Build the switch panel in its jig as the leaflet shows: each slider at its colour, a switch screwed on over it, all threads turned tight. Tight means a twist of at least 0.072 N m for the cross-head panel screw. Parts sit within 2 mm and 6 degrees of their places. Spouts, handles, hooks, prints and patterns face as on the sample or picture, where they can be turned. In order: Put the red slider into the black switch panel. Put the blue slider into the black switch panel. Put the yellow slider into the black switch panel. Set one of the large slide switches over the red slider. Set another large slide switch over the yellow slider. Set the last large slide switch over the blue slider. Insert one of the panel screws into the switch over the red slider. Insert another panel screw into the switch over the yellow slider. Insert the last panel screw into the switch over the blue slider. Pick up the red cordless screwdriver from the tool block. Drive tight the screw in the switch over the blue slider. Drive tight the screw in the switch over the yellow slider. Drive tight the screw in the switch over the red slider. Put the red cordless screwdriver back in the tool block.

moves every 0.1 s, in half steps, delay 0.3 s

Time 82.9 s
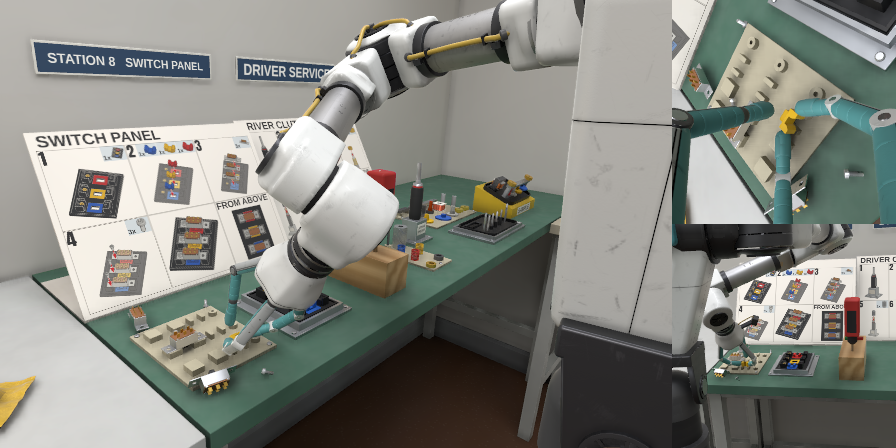C517 R470591391449574543557567453024t500483699i517509700m483509700e520497438

Rm502500499
hold
R499490498i498500499m502499499
R499482498499500498500m502499500
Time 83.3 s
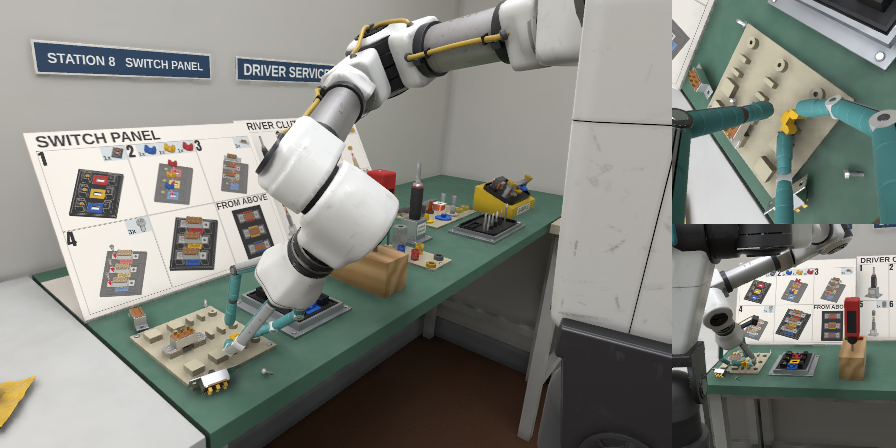C517 R470591391449574543557567453024t500483699i516510700m483510700e520497438

R498476501492500490500i497499499e516466515
R498480501482502479500m503499500
R495484504470502464500i497499500
R493488505460502455500
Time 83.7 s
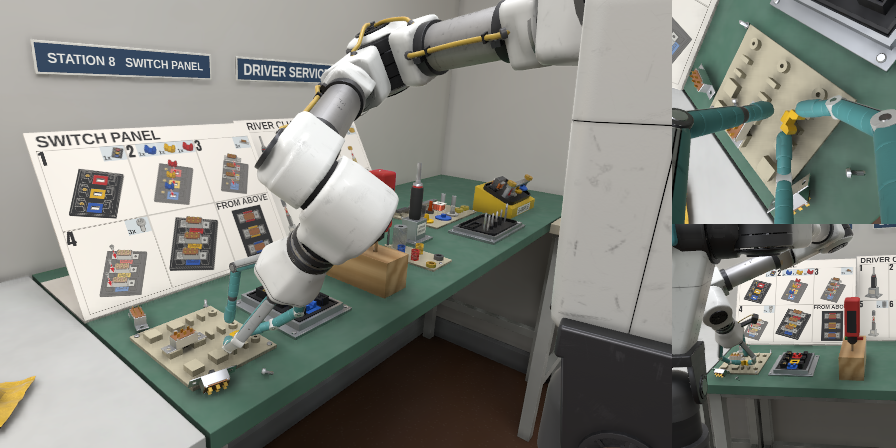C517 R470590391449575543558566452024t500483699i516510699m483510700e520496439

R489488506453502449500m503499499
R489490504451502448500
R489490504454502451500
R488492502459502458500m503499499
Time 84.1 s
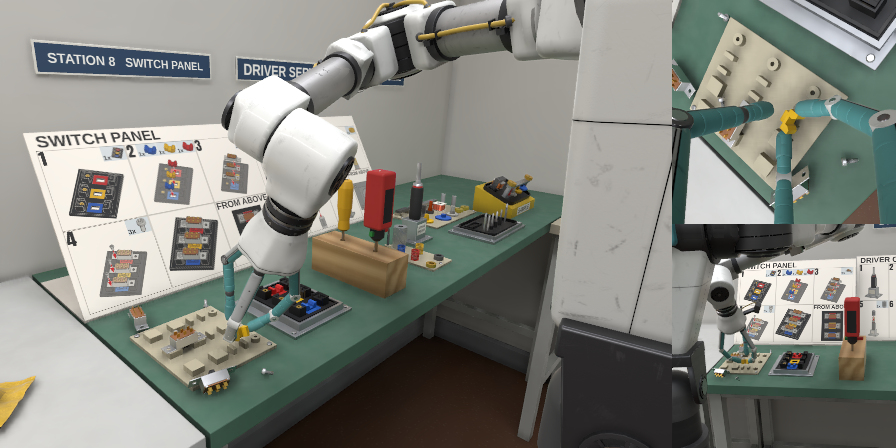C517 R470589392467590530569544442024t500483699i516509700m484509700e526489444

R492498501470502471500
R496506500481500484500m504499499
R501508497493500492500e503506501
Ri496499499
